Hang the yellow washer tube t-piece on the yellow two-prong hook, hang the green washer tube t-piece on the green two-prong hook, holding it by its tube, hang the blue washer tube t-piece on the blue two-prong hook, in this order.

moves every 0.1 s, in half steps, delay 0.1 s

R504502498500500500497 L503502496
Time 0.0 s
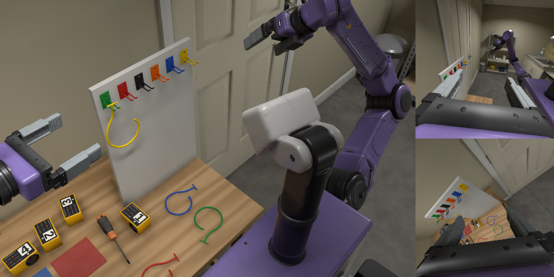C546 R534643465444573538582543538094e618669439 L444622366561511578578510438094e434664256

R495504494502500499500
R480510487508498498493
R454518476516496496500
R429526466524492495493
R406534455530490492500
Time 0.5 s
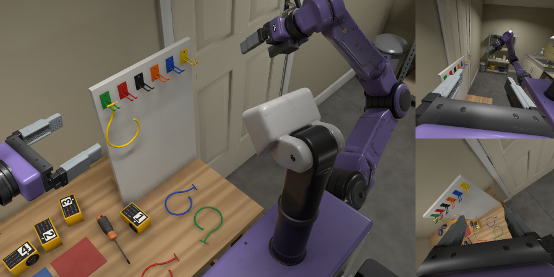C546 R528645462445571543582538543077e617667440 L444622366561511578578510438094e434664256

R394540448533488490493
R385542444536488491500
R384544442536488491493
R382542443535488494500
R382544443532488493493
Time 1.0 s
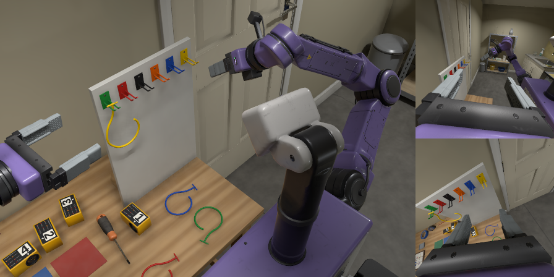C546 R504654451446563555580520556063e606658442 L444622366561511578578510438094e434664256

R382542443532488493500
R381542441534488492492
R381542441537488493500
R381542441538488492491e368454490
R381542441540486491500
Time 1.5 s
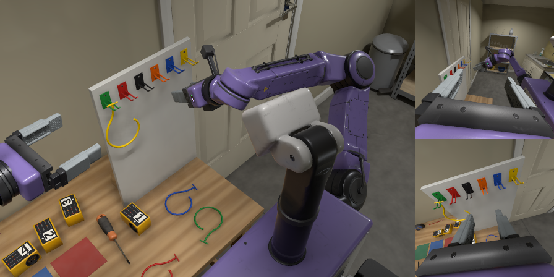C546 R479662440445552565576500565039e584646441 L444622366561511578578510438094e434664256

R381540441540486491493
R385538444540486491500
R391536447540488491500
R411530455534490492500
R433522464526492494500
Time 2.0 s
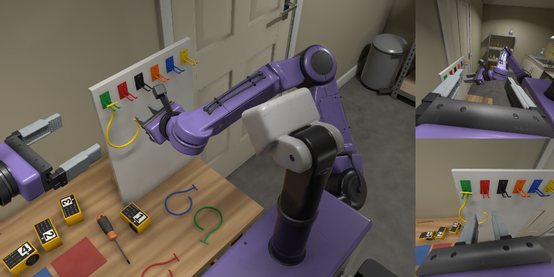C546 R455671429442537573569475568032e558638433 L444622366561511578578510438094e434664256

R460512478514494497500
R481506489507496501497
R496502497503498501500
hold
hold
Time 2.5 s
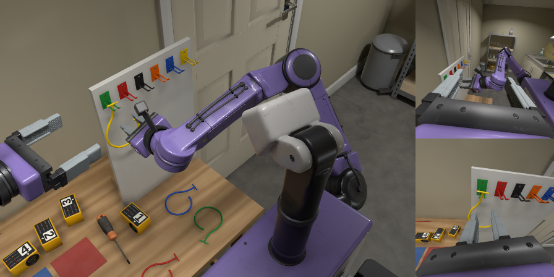C546 R449672426441533573567470568029e553638430 L444622366561511578578510438094e434664256

hold
hold
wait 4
R503502496
R504502496
hold
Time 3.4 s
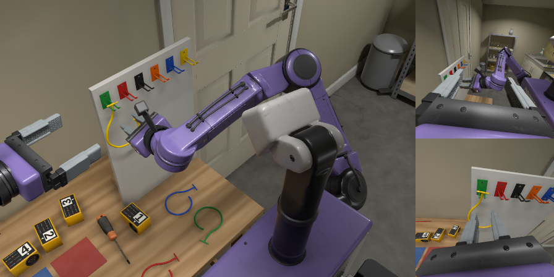C546 R449672426440533573567470568029e553638430 L444622366561511578578510438094e434664256

hold
hold
R502502499499500503500
R493504504489500510500
R484506508479500521500
R475508513470500529500
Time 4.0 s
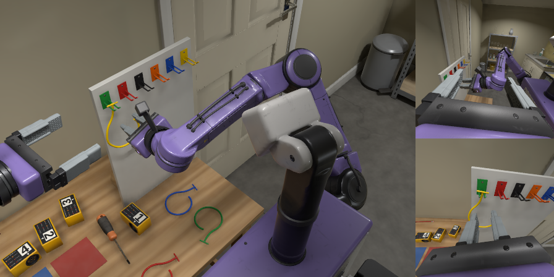C546 R449672426440533573568472568029e553638430 L444622366561511578578510438094e434664256

R474508515467500532500
R472508516467500532500
R474508515468500534500
R473506513468500534500
R473506513470500533500
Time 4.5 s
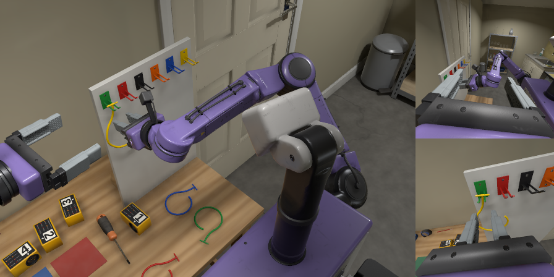C546 R444674429433535565571503571029e552647437 L444622366561511578578510438094e434664256

R473506518473500527500
R470506521481498521500
R470506526488498513500
R470504526
R480504519
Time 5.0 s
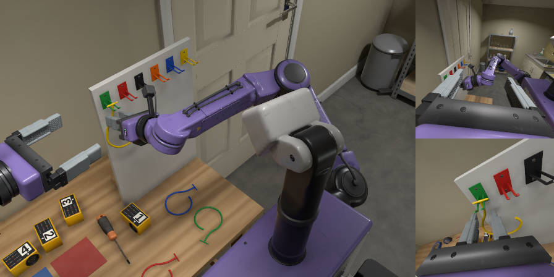C546 R436675434426533559567529568029e551656442 L444622366561511578578510438094e434664256

hold
R500502500
R504500498500500500471
hold
hold
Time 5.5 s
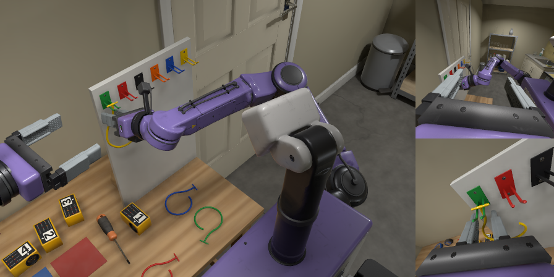C546 R434675436426533559567529568007e550657443 L444622366561511578578510438094e434664256

hold
hold
hold
hold
R510494488
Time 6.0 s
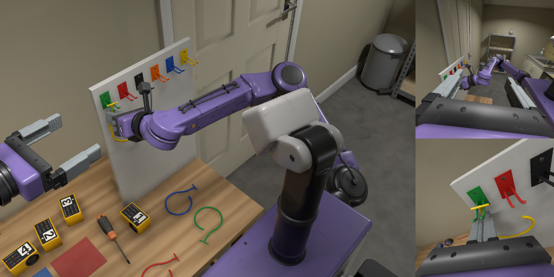C546 R434675436426533559567529568004e551657443 L444622366561511578578510438094e434664256

R519490479
R527484473
R531482469
R536484464
R545492460
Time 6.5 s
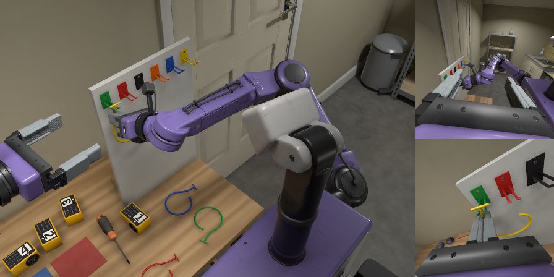C546 R438673433426533559567529568004e552655442 L444622366561511578578510438094e434664256

R558496464
R571498480
R582500517
R591502553
R596502580
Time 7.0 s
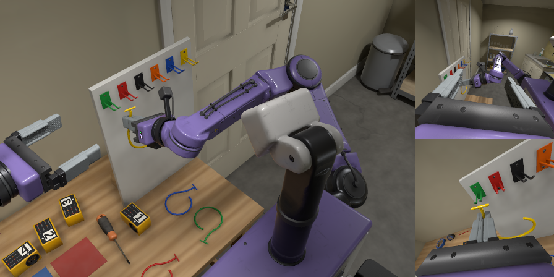C546 R449672428426533558567529568004e560652443 L444622366561511578578510438094e434664256

R598502592
R597502595
R596504593
R595502591
R595502591
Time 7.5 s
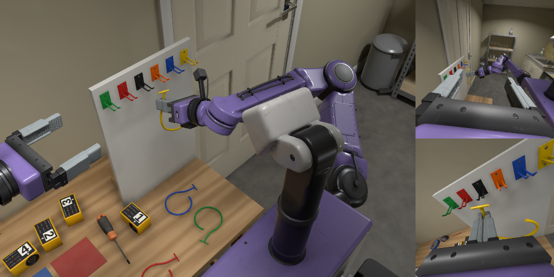C546 R469672446426533558567529568004e586662450 L444622366561511578578510438094e434664256

R595502591
R594502589
R584502579
R572500567
R551500548
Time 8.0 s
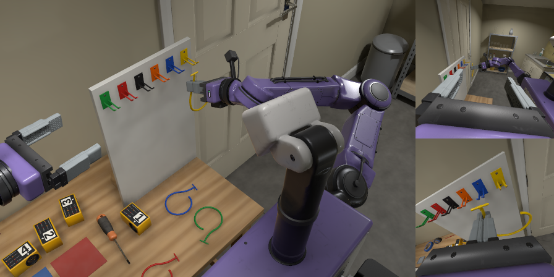C546 R488672465426533558567529568004e610675445 L444622366561511578578510438094e434664256

R534502532
R520502517
hold
hold
hold
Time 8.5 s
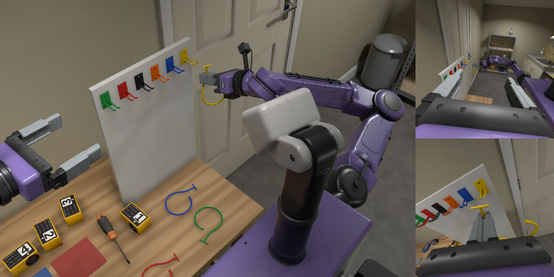C546 R495672473426533559567529568004e618680442 L444622366561511578578510438094e434664256

hold
hold
hold
hold
hold
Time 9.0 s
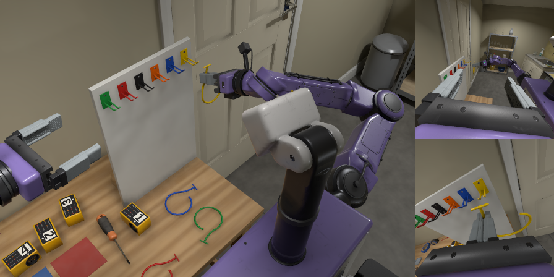C546 R495672473426533559567529568004e618679442 L444622366561511578578510438094e434664256

hold
hold
hold
hold
hold
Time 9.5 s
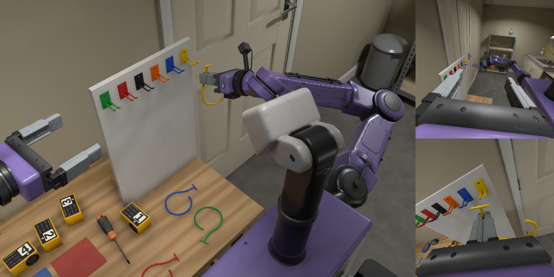C546 R495672473426533559567529568004e618679442 L444622366561511578578510438094e434664256

hold
hold
hold
hold
R490500507
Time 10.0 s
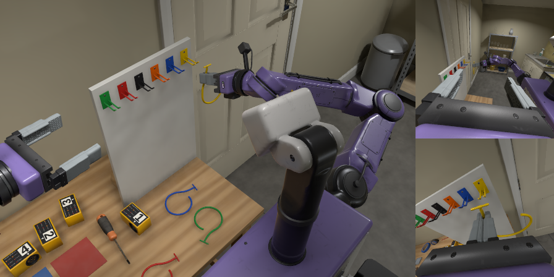C546 R495672473426533559567529568004e618679442 L444622366561511578578510438094e434664256

R479502520
R470502526
R472504525
R476502523
R479500521
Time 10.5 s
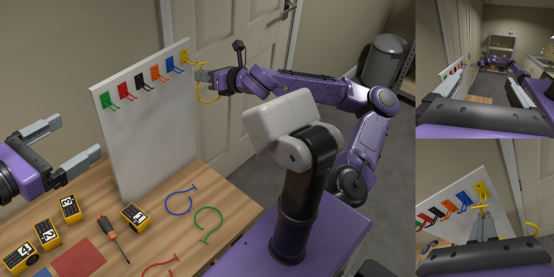C546 R491672476426533559567529568004e614677444 L444622366561511578578510438094e434664256

R483502520
R482504518
R482510518
R482514518
R483514515
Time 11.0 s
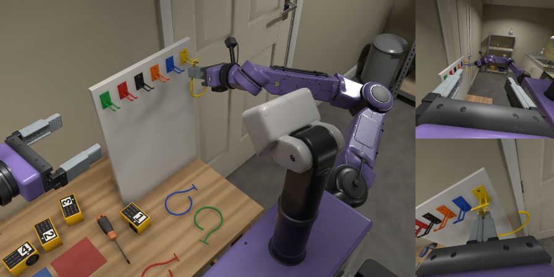C546 R486673481426533559567529568004e609675446 L444622366561511578578510438094e434664256

R485510514
R485508514
R487508513
R491506509
hold
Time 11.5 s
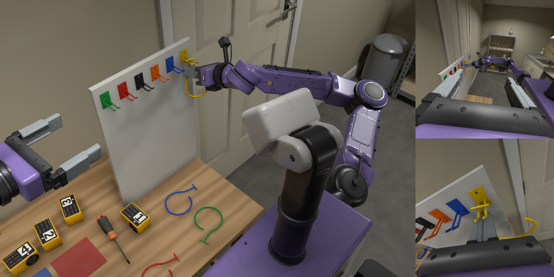C546 R482675485426533559567529568004e606675447 L444622366561511578578510438094e434664256

hold
hold
hold
hold
hold
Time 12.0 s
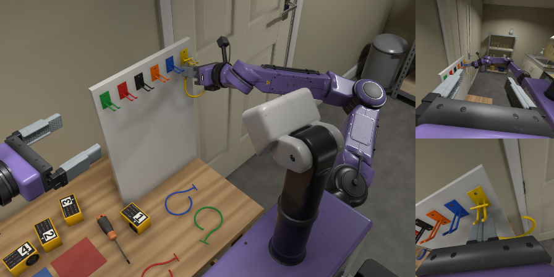C546 R482676485426533559567529568004e606675447 L444622366561511578578510438094e434664256

hold
hold
hold
hold
R502502499500500500529
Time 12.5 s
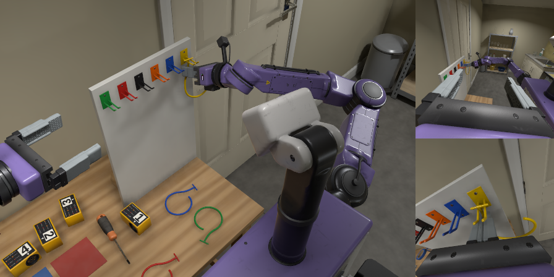C546 R481676485426533559567529568004e606675447 L444622366561511578578510438094e434664256

hold
hold
hold
hold
R514500488
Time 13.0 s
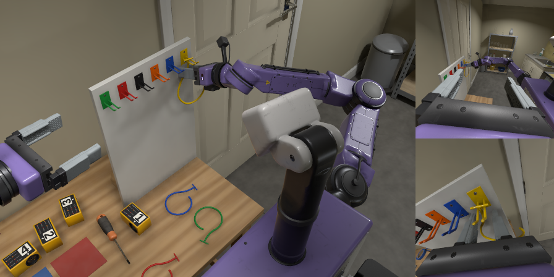C546 R481676486426533559567529568033e606675448 L444622366561511578578510438094e434664256

R529500477
R546500462
R556500452
R557500449
R549500455
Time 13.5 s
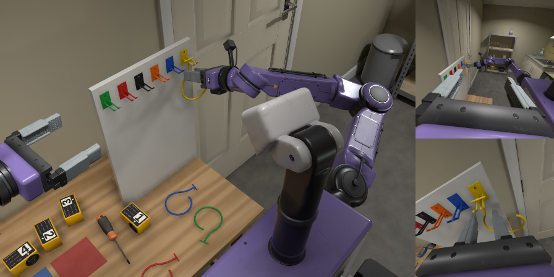C546 R487676481426533559567529568033e611677445 L444622366561511578578510438094e434664256

R533502468
R518502482 L502502499
hold
hold
hold
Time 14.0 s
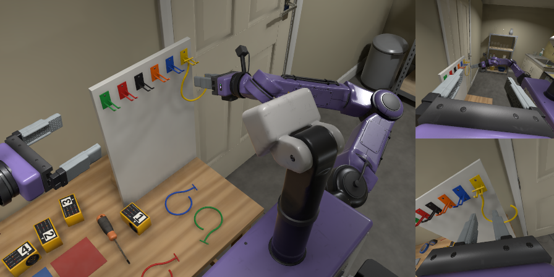C546 R494676475426533559567529568033e617680442 L444622366561511578578510438094e434664256

hold
hold
hold
hold
L507512501504504504500
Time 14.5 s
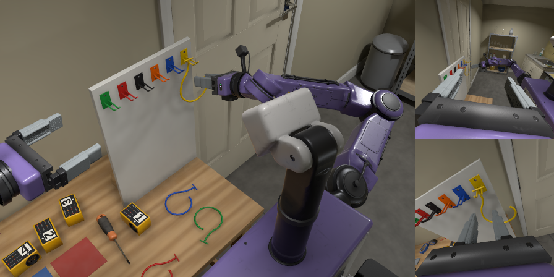C546 R494676475426533559567529568033e617680442 L444622366561511578578510438094e434664256

L514526506508508512495
L523548511514516520500
L532562515519522524500
L536574518521526528497
L538576519521526530494
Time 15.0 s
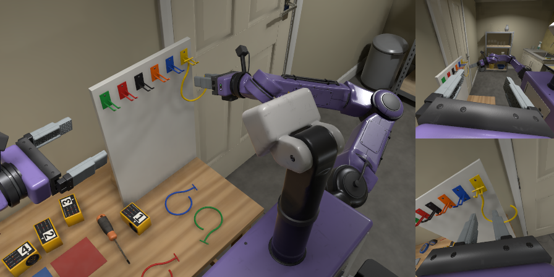C546 R494676475426533559567529568033e617680442 L447628368566512574572521434089e433665256

L538578521522526531500
L539580521524526530497
L537580520525526532500
L537580520522528531496
L537580520522528531500
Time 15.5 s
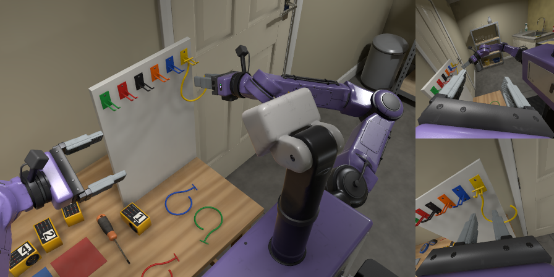C546 R494676475426533559567529568033e617680442 L454645373576516563551546427080e430667260

L537580520522528531497
L537582520522526531500
L537580520523526533497
L537582520523526533500
L537582520525526532497e481502552
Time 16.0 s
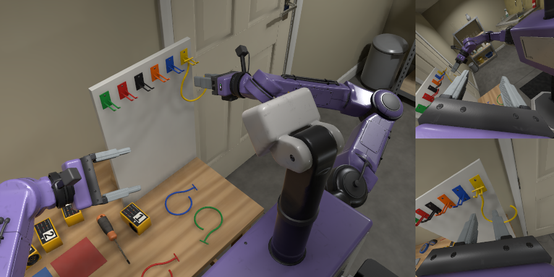C546 R494676475426533559567529568033e617680442 L461661378583524551524567430070e427666267

L535582521524526530500
L535582521522526531496
L536586522522526531500
L537592524522526531497
L540598527522526531500
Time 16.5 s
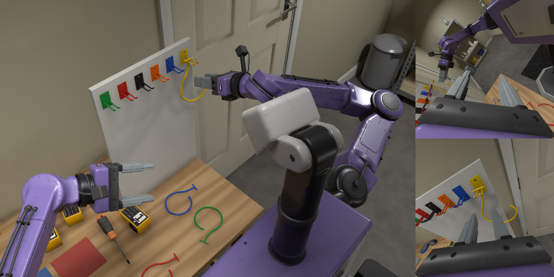C546 R494676475426533559567529568033e617680442 L468678383585536540494580441063e424666275

L540602527522526531497
L540600527522526531500e488514569
L538598528525526532497
L538594526525526532500
L536594527525526532496
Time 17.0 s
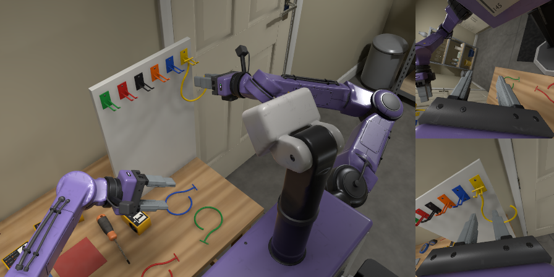C546 R494676475426533559567529568033e617680442 L476699389582549530465584459054e422667287

L535590525522526531500
L533588526522526531497
L532584524522526531500
L530582523525524532497
L529580521525524532500e506518562
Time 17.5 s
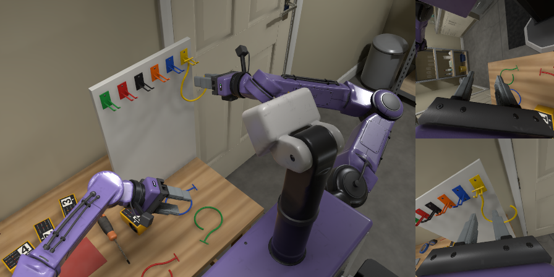C546 R494676475426533559567529568033e617680442 L483717395575562524441579482047e422669300

L527576522525524532497
L526572521523526533500
L524570521523526533496
L524568521522526531500
L523566520524526530497
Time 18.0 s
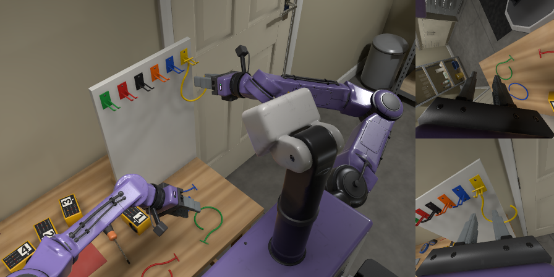C546 R494676475426533559567529568033e617680442 L489735400562575523422561511037e424670314

L522562518524526530500
L520560517525526532497e518506549
L521560519525526532500e521506552
L521562521523526533497e521510552
L525568523522526531500e530506561
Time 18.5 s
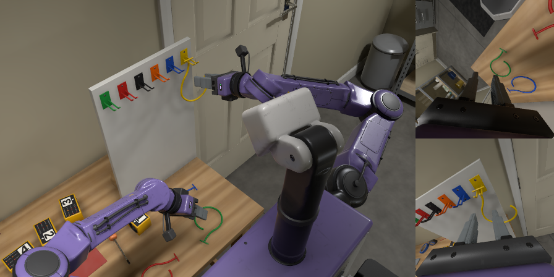C546 R494676475426533559567529568033e617680442 L493748405549583526415539536028e428670324

L529574526522524531497e535508565
L530582528524524530500
L530586528524524530497
L526586525523524529500
L521582521520522526500e546524560
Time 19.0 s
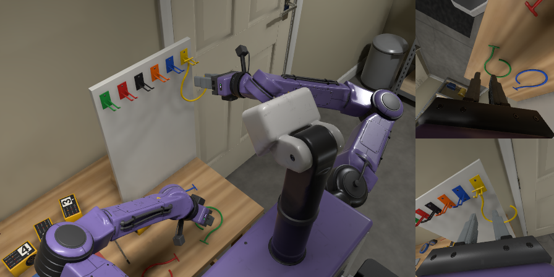C546 R494676475426533559567529568033e617680442 L498762410537588531417516554022e435670335

L515574513513514518500e530530541
L509562504e519536529
L504540500504500504500e507528514
hold
hold
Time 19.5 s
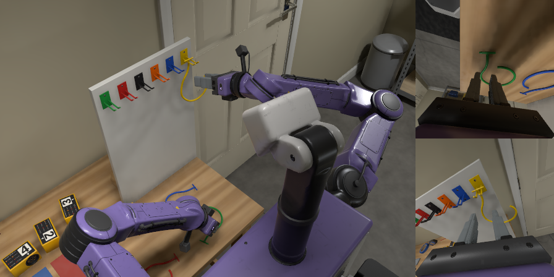C546 R494676475426533559567529568033e617680442 L501777414529589536422500563022e442675345

L503502496500500500500
hold
hold
hold
hold
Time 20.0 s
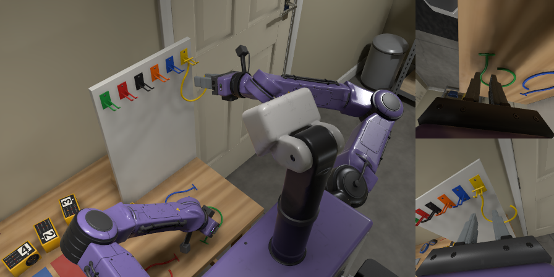C546 R494676475426533559567529568033e617680442 L501777414529589536422500563022e442675345

hold
hold
L504502494
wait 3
L503504496500500500497
L502508495
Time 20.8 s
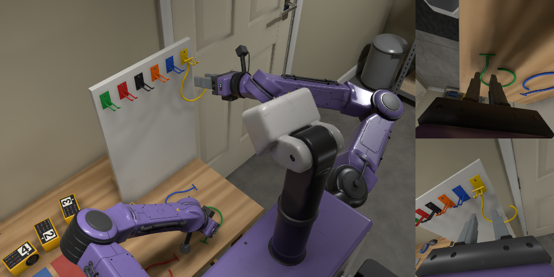C546 R494676475426533559567529568033e617680442 L501777413529589536422500563022e442675345

L501512493
L500514491500500500497
L500514491
L500514491501498502500
L500516491
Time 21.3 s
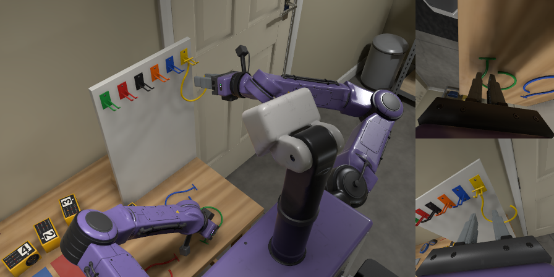C546 R494676475426533559567529568033e617680442 L501779413529589536422500563016e442676345

L501516493
L501516493
L502514495
L502514495
L503514496
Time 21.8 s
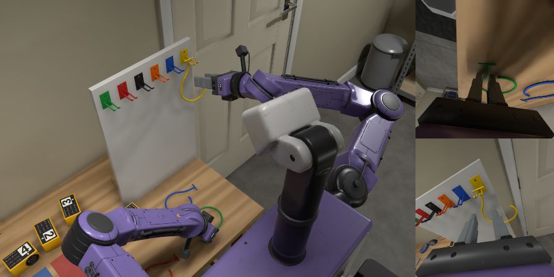C546 R494676475426533559567529568033e617680442 L500782412528589536422500562016e442678345

L503516496
L503502496
hold
hold
hold
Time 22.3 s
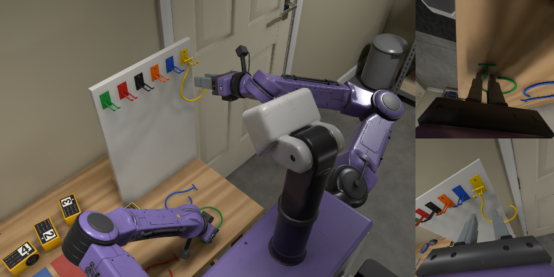C546 R494676475426533559567529568033e617680442 L500782412529589536422500562016e442678345

hold
hold
L503502496500500500484
hold
hold
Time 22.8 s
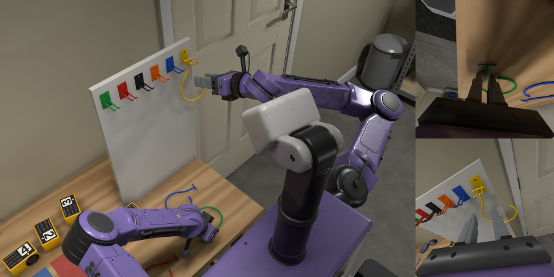C546 R494676475426533559567529568033e617680442 L501782412529589536422500562005e442678345

hold
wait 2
L503482496501500502500
L503460496501502506500
L498436496503506519500
L497424495504512530500
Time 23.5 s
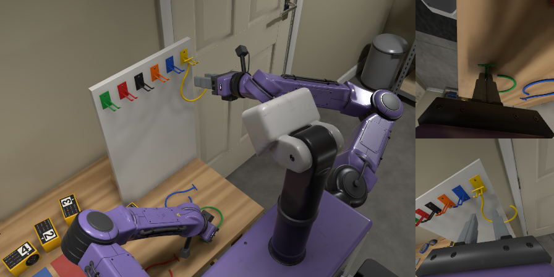C546 R493676475426533559567529568033e617680442 L500778412527589537422498562005e443672345

L496418496504516540500e537416502
L494418496504516543500
L490420498504516545500
L485422501504516545500
L479420502504516545500
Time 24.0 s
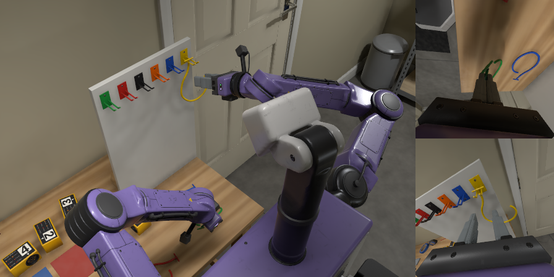C546 R494676475426533559567529568033e617680442 L499761412506592538433476570005e453654345

L473418504504516545500e537440484
L467414505504516545500e529446477
L461412506504516545500
L453408508504516545500
L449408510504516543500
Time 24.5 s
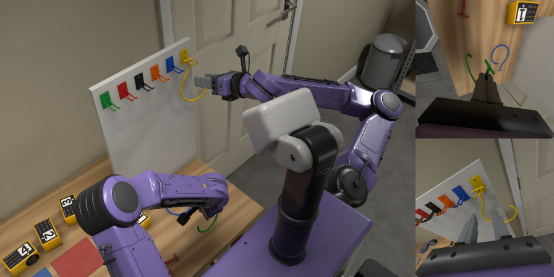C546 R494676475426533559567529568033e617680442 L493745413483590541451456575005e459643341

L449410510504516543500e515460468
L449414510504516545500e513466471
L451416509504516545500
L449414510504516545500
L448408513505516542500
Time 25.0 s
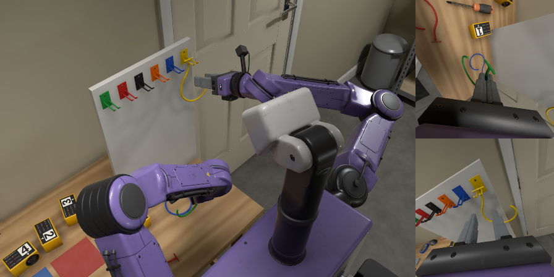C546 R494676475426533559567529568033e617680442 L481725416460578548479442578005e465631332

L445402512505516542500e502476463
L444398513506516544500e496480462
L442398513506516544500
L445402514506516544500
L449408514506516544500
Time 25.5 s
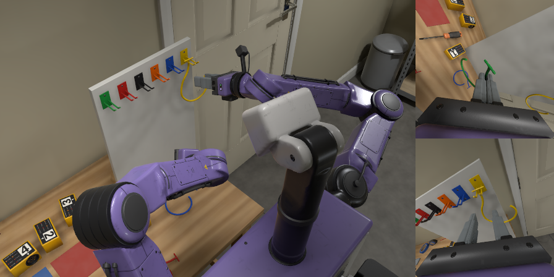C546 R494676475426533559567529568033e617680442 L470706418446563555505437577005e466626325

L457418513504516545500e497492481
L462428514504516545500
L467438514505516542500
L467444514504514540500
L468440516504514536500
